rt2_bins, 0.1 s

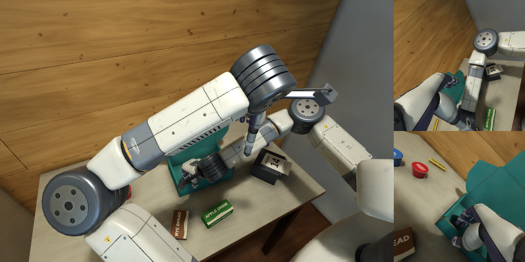R 515 122 76, 0 -1 -100, 99 17 0, 25, tips 15 27 124, 21 67 125, 4 67 125, -13 68 122, -27 69 110. L 371 30 418, 0 0 -100, -82 58 0, 96, tips 15 12 123, 21 -106 124, 4 -106 125, -13 -107 122, -28 -104 102. Base. Camera 100 296 743, 68 -32 -66, -43 -90 0

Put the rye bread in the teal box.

0 129 121 141 126 127 140 189 128 128 128 128 128 128 128 128 128 128 128 128 128 128 128 128 128 128 128 128 128 0 128 128 128 128 128 128 128 128 128 128 128 128 128 128 128 128 128 128
